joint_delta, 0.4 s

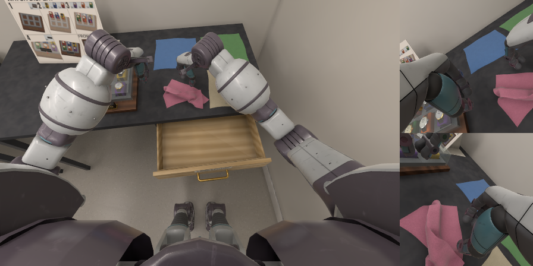R joints 40 18 -44 104 27 -77 15, 641 58 926, 1 0 -100, 82 57 0, 42, tips 21 27 153, 30 89 154, 6 89 154. L joints 27 40 -24 126 21 -92 45, 586 235 998, 3 -1 -100, -99 -13 -2, 8, tips 21 -44 153, 30 -72 154, 6 -72 154. Torso joints 565. Base. Head 0 66. Camera 92 0 1522, 41 0 -91, 0 -100 0

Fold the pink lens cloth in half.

R551489478428630545335508t501495500i500504500m500504500 L471522519525514500504510t500506500i500494500m500494500 B500500500 E499500
